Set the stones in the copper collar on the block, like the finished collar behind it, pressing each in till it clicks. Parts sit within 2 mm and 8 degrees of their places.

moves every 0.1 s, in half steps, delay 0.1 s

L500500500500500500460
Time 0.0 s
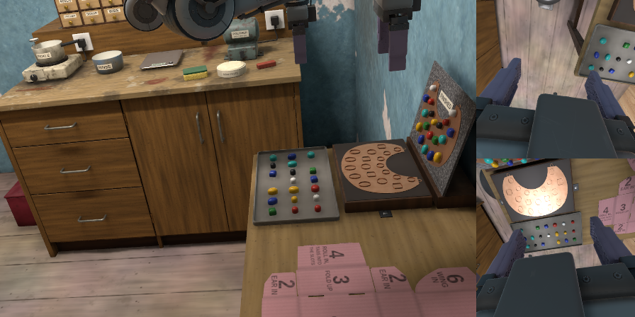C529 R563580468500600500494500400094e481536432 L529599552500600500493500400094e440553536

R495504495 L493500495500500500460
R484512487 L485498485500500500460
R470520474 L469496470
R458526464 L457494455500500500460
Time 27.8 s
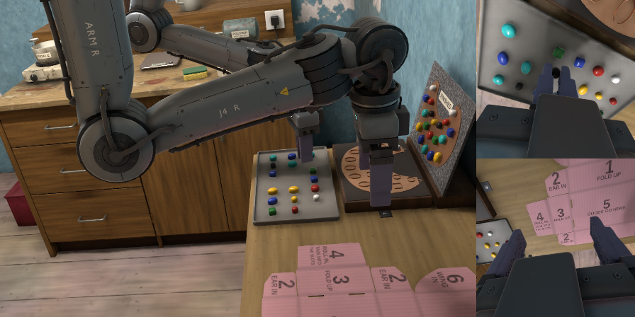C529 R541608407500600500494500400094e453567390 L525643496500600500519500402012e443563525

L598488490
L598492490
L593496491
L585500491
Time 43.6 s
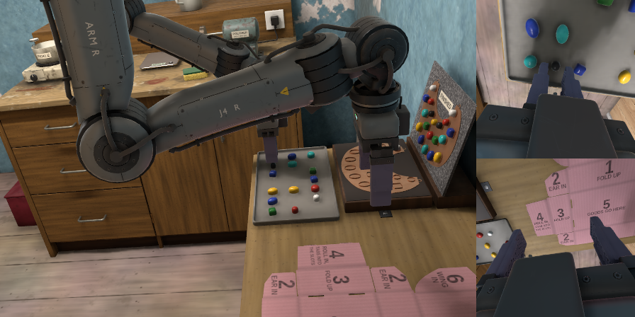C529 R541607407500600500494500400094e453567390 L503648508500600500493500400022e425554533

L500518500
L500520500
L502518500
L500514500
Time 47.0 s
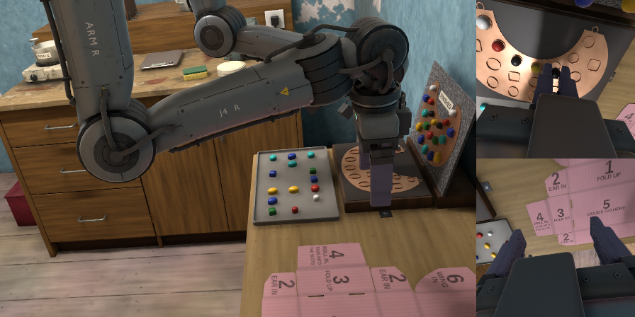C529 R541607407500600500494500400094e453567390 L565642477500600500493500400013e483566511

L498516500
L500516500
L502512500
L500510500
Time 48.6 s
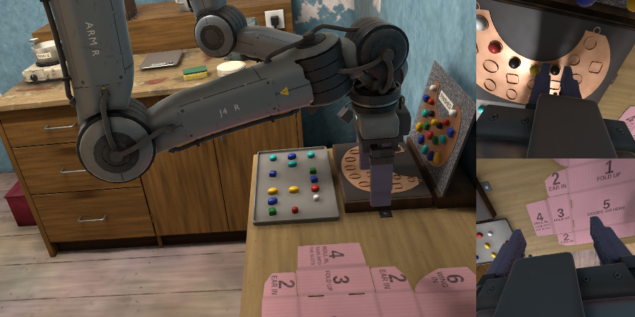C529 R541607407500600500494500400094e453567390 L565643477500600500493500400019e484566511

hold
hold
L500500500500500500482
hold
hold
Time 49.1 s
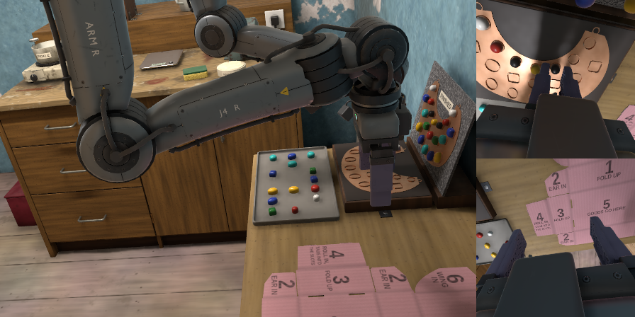C529 R541607407500600500494500400094e453567390 L565643477500600500493500400019e484566511

hold
hold
hold
L500502500
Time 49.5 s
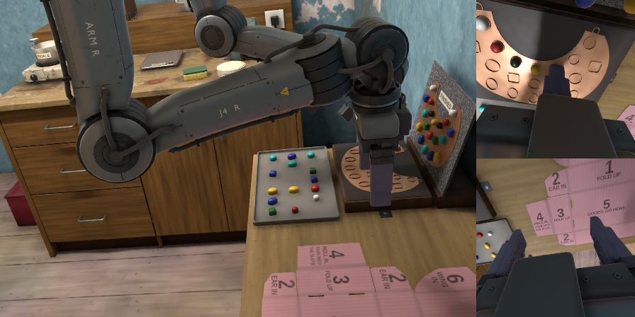C529 R541607407500600500494500400094e453567390 L565643477500600500493500400000e484566511

L500506500
L498512500
L496518501
L491526502
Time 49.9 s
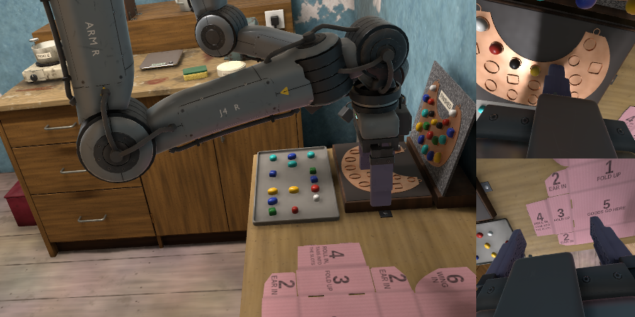C529 R541607407500600500494500400094e453567390 L565643477500600500493500400000e484566511

L489532504
L487538506
L487540506
hold
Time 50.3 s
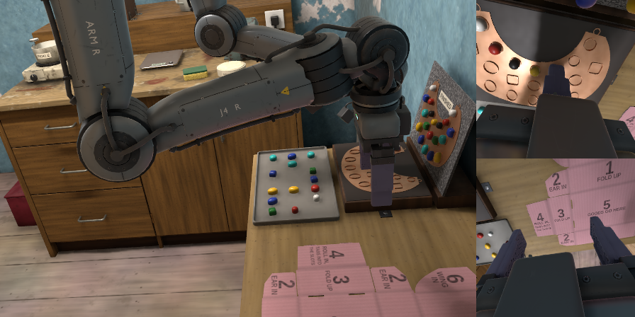C529 R541608407500600500494500400094e453567390 L565644477501600499493499400000e483566511

hold
L493516503
L496496499502500502522
L485488495502502500500
L472484489500506498500
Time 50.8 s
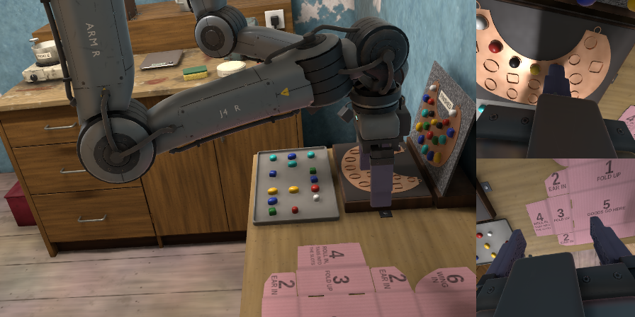C529 R541608407500600500494500400094e453568390 L564642477500600500493500400000e483567512

L450490483500508500500
L435494478500510500500
L422498471500510500500
L412500469500512500500
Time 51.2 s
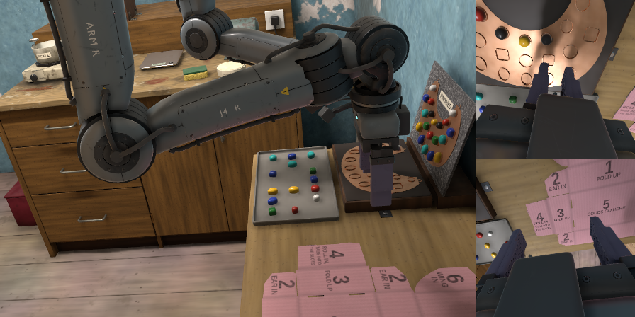C529 R541607407500600500494500400094e453567390 L552641473500600500487500401022e475567514

L410504469500512500500
L412506469500512502500
L412508468500512502500
L412510468500512500500
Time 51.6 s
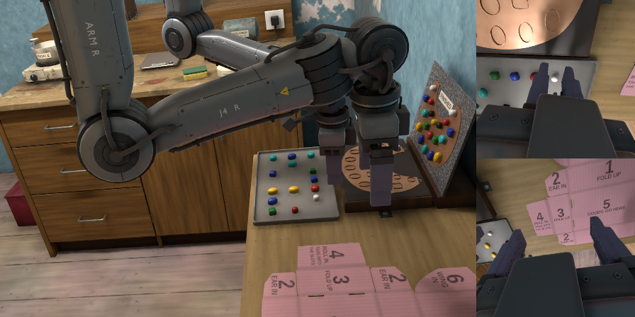C529 R541607407500600500494500400094e453567390 L533642466500600500477500403022e464567520

L420514473500510500500
L433516477500510500500
L449518480500508500500
L464520487500506502500
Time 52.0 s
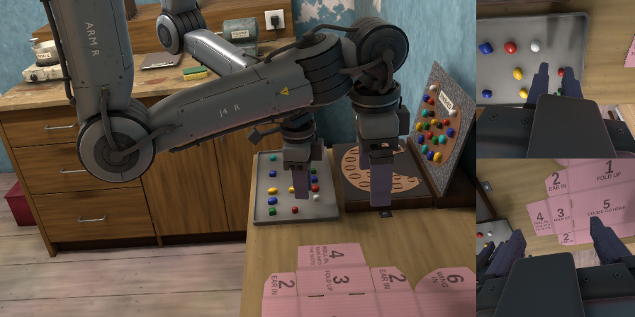C529 R541607407500600500494500400094e453567390 L515645460501600501469501405022e460566528

L481516492
L492510497498502500500
hold
hold
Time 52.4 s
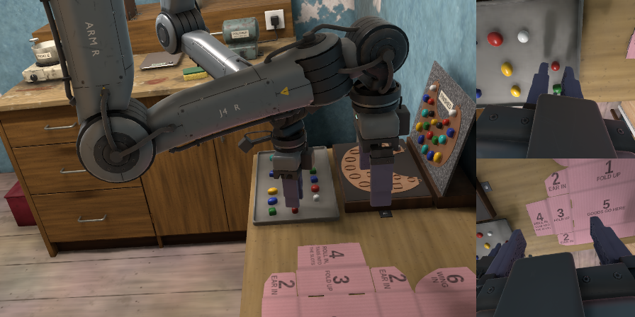C529 R541607407500600500494500400094e453567390 L512648459500600500467500405022e459566528

L500500498
hold
L500502500
L500510500
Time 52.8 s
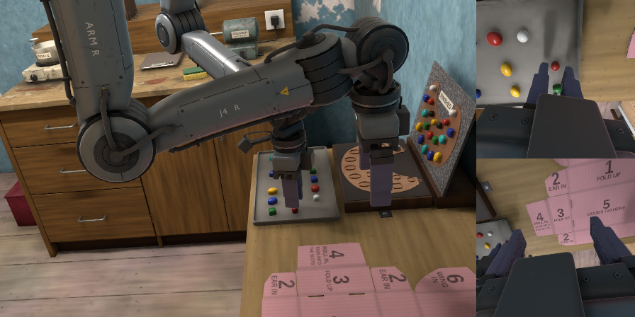C529 R541607407500600500494500400094e453567390 L512648459500600500467500405022e459566528

L500516500
L500518498
L500518500
L500516500
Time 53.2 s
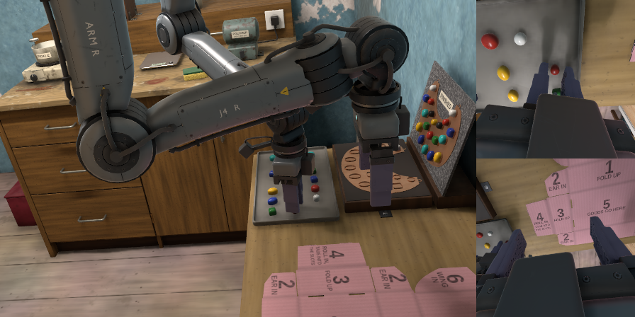C529 R541607407500600500494500400094e453567390 L512651459500600500467500405022e460567526

L502510500
hold
hold
L500500500500500500478
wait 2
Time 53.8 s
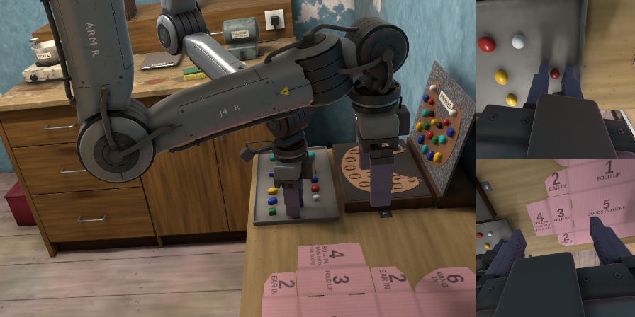C529 R541607407500600500494500400094e453567390 L512653459500600500467500405022e460567526

hold
hold
hold
L500498500
L500488500
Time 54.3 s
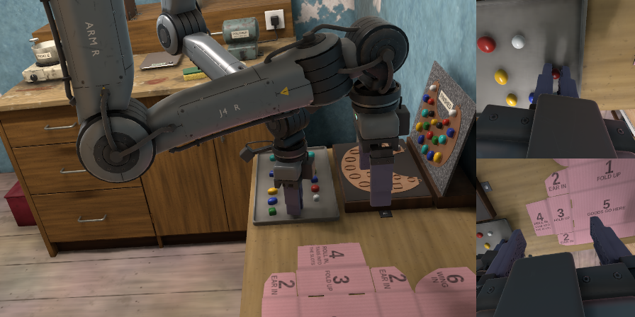C529 R541607407500600500494500400094e453567390 L512653459500600500467500405013e460567526

L502478502
L515470505
L533464508
L559464511
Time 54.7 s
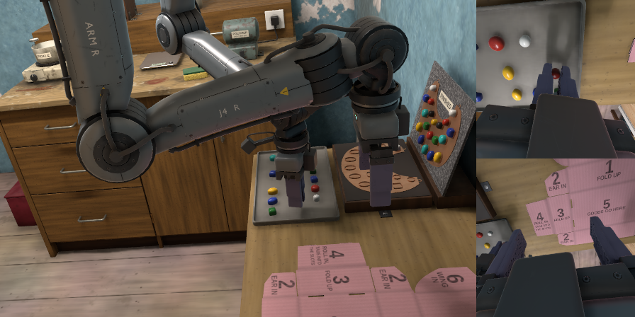C529 R541608407500600500494500400094e453567390 L515647459500600500468500405013e460567527

L578472517
L588480518
L590486519
L590490521
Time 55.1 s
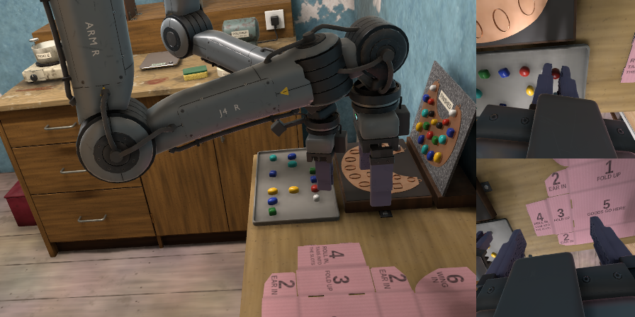C529 R541607407500600500494500400094e453567390 L534641463500600500467500405013e466568520

L592492521
L592494519
L590496519
L582500519
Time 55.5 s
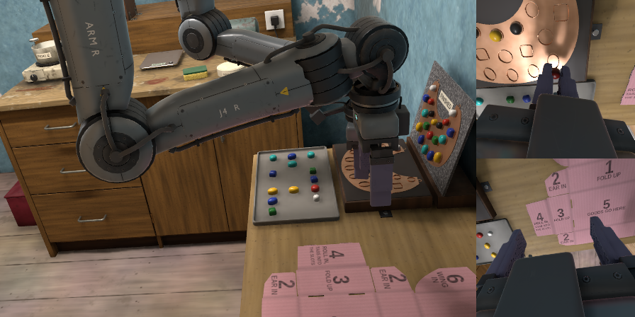C529 R541607407500600500494500400094e453567390 L552640467500600500467500405013e474567514

L570502517
L557504513
L543506508
L524506504
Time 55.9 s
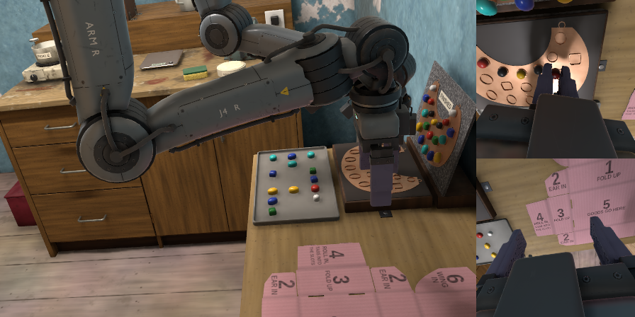C529 R541607407500600500494500400094e453567390 L567641470500600500467500405013e489565509

L511504504
hold
hold
hold
L500508500
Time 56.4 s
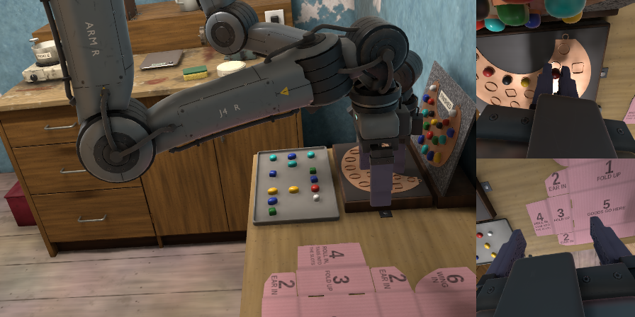C529 R541607407500600500494500400094e453567390 L569642471500600500467500405013e490565509

L500514500
L500516500
L500514500
L502510500
